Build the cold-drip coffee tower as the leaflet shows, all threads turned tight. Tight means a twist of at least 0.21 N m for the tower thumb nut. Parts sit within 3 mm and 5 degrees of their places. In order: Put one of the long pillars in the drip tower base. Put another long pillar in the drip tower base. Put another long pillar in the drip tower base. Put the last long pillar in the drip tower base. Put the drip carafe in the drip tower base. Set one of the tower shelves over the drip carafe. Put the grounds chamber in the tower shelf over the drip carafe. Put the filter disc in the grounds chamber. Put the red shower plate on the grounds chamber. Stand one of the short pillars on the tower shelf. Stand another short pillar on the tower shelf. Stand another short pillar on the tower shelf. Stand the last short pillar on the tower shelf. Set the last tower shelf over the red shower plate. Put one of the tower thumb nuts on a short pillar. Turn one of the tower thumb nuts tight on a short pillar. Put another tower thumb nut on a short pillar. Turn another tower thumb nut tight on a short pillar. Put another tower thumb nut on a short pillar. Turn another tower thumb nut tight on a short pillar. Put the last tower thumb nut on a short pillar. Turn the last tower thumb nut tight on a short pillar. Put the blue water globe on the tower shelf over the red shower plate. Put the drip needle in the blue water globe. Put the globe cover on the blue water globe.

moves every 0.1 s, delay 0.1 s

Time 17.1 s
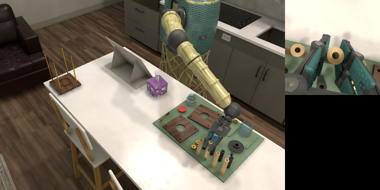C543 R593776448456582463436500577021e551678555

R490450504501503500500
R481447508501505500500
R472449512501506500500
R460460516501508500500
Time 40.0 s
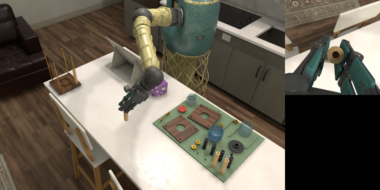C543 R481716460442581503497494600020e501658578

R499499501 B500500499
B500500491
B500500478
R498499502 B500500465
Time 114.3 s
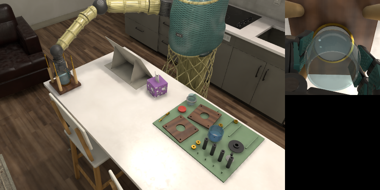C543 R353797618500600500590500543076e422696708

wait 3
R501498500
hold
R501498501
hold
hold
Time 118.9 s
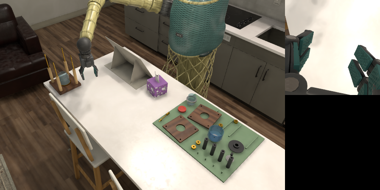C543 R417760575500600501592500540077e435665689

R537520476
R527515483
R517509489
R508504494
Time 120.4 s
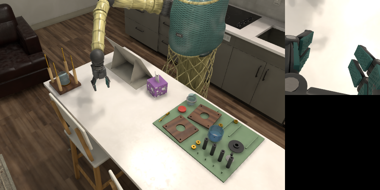C543 R435770563500600500592500539077e440669675

B500500526
R502500498 B500500542
R503501497 B500500554
R503500498 B500500561
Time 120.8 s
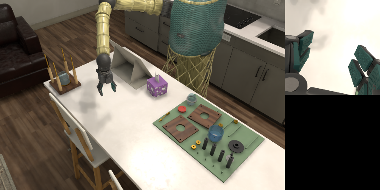C543 R449770547500600500588500548077e443669664

B500500561
B500500555
B500500543
B500500527
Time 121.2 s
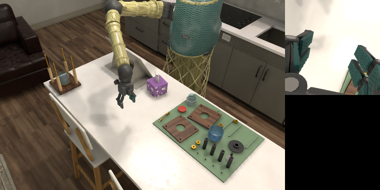C543 R481770523499600500578500562077e455669635

R499499502
R497499503
hold
hold
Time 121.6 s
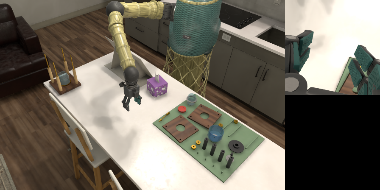C543 R487770520499600500576500565077e458669628

hold
hold
hold
R500500500
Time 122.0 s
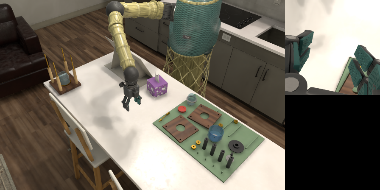C543 R487770519499600500576500565077e458669628

hold
hold
R512502497
R525505493
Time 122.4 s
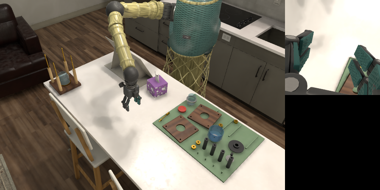C543 R487770519500600500576500565077e458669628

R539509488500501500500
R550511484
R556512483500501500500
R556512483
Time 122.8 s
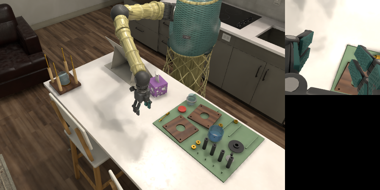C543 R506775513500600500577500564077e466671620

R556512483499501500500
R556512483499501500500
R556513483500501500500e539509475
R555512483500501500500
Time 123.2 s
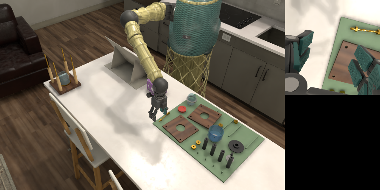C543 R530780506500600501578500562077e481675608

R550511485499501500500
R543510488
R530506491
R520504495
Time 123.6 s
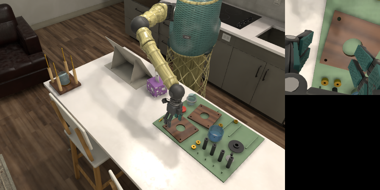C543 R551785500500600500579500562077e497680599

R510502497
hold
hold
hold
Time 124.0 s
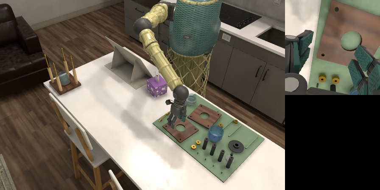C543 R555786498500600500579500562077e502682597

hold
R500509501
R499519501
R498530501500501500500
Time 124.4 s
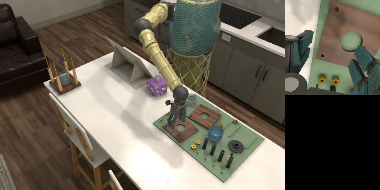C543 R555789499500600500579500562077e502682596

R498537500
R499537501500501500500
R500531501e504519496
R500522501e504512497
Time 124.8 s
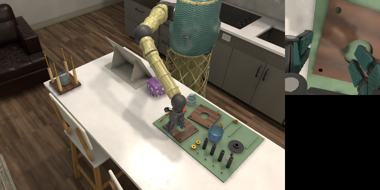C543 R554804499500600500580500560077e502692595

R500515501e503508498
R500507500500500500500e502504499
hold
hold
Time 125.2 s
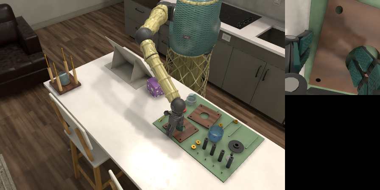C543 R554810499500600500580500560077e504696594

R500500501500500500460
R500500500500500500460
R500500500500500500460
R500500500500500500460
R500502500500500500490
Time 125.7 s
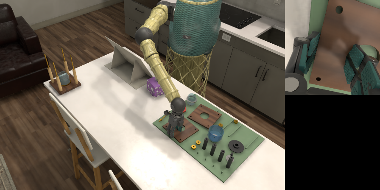C543 R554809499500600500580500560052e504695594

R500502500500500500490
R500502500500500500490
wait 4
R500489500
R495477501500501500500
R477470505500506500500
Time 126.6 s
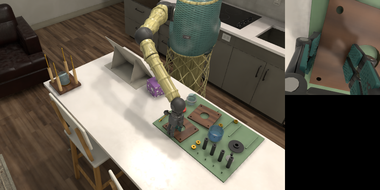C543 R554808499500600500580500560052e503694594

R457471510501510499500
R446474511501512499500
R443477512500513499500
R444477512500513500500e467477522
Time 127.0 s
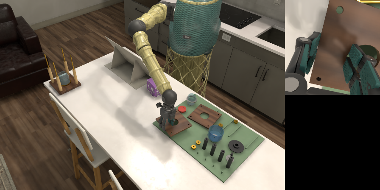C543 R537795502500600500587500550052e491685601

R445476512501513500500
R445476512501513500500
R443477512500513500500
R443478512500513500500
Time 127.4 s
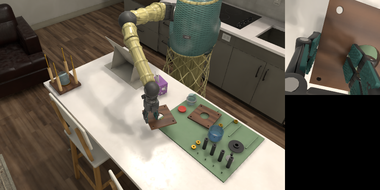C543 R513785508500600500595500531052e476676611

R444477512501513500500
R445476512501513500500
R445476512500513500500
R444477512500513500500
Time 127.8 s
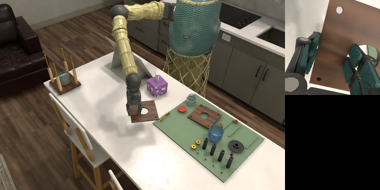C543 R487775513500600500599500511052e464671622

R444477512500513500500e483489521
R444477512501513500500e485491519
R445477512500512501500
R445477512500512501500
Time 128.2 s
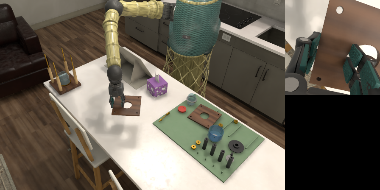C543 R462766518501600500600499491052e455667632

R445477512500513500500
R445477511500513500500
R445477512500513500500
R445476512500512500500
